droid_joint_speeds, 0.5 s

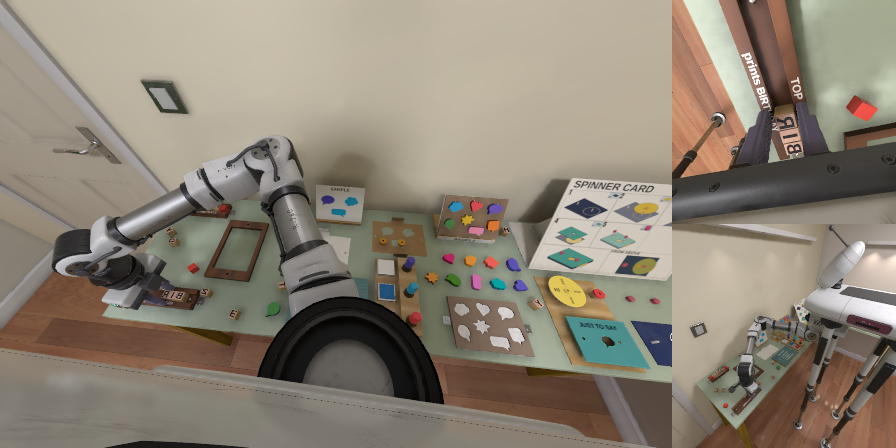R joints -21 94 -100 107 -89 80 -142, 376 466 35, 0 0 -100, 100 -1 0, 28. Torso joints 520. Base. Head 7 54. Camera 242 9 604, 58 7 -81, 12 -99 0

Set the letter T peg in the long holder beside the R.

[0.02, 0.04, 0.05, 0.02, 0.05, 0.03, -0.01, 0.70, 0.001, 0.000, 0.000, 0.000, 0.00, 0.00]
